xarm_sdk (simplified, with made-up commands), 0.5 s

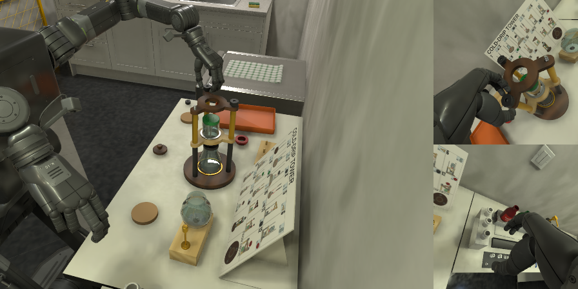R 399 -268 342, 0 0 -100, 94 -34 0, 69, tips 16 5 124, 21 90 125, 4 89 125, -10 40 66, -21 39 60. L 464 348 319, -1 0 -100, -93 36 1, 34, tips 15 -23 124, 24 -71 125, 6 -72 126, -10 -40 66, -22 -39 59. Base. Camera 698 -570 803, -16 78 -61, 97 23 4
right.set_servo_cartesian([398.7, -268.0, 342.4, 180.0, -0.1, 70.1])
right.set_gripper_position(615)
right.move_thumb(15.5, 5.2, 124.3)
right.move_index(21.1, 89.9, 125.2)
right.move_middle(3.6, 89.4, 124.9)
right.move_ring(-9.9, 40.2, 66.3)
right.move_little(-21.4, 39.2, 59.8)
left.set_servo_cartesian([464.1, 347.7, 319.1, 179.6, -0.2, -111.0])
left.set_gripper_position(299)
left.move_thumb(14.6, -22.6, 124.2)
left.move_index(23.7, -71.1, 125.3)
left.move_middle(6.1, -71.7, 125.5)
left.move_ring(-9.8, -40.1, 65.9)
left.move_little(-21.8, -39.4, 58.7)
base.move(0.0, 0.0, 0.0)

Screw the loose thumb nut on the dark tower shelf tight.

right.set_servo_cartesian([398.9, -268.0, 342.5, 180.0, 0.0, 70.1])
right.set_gripper_position(613)
right.move_thumb(15.4, 5.4, 124.3)
right.move_middle(3.6, 88.8, 125.7)
right.move_ring(-10.4, 39.9, 66.2)
right.move_little(-21.2, 39.2, 59.9)
left.set_servo_cartesian([464.4, 348.3, 318.7, 179.4, -0.1, -55.7])
left.move_thumb(14.8, -22.5, 124.3)
left.move_index(23.7, -70.8, 125.3)
left.move_middle(6.1, -71.2, 125.5)
left.move_ring(-9.8, -40.3, 65.2)
left.move_little(-21.7, -39.4, 59.3)
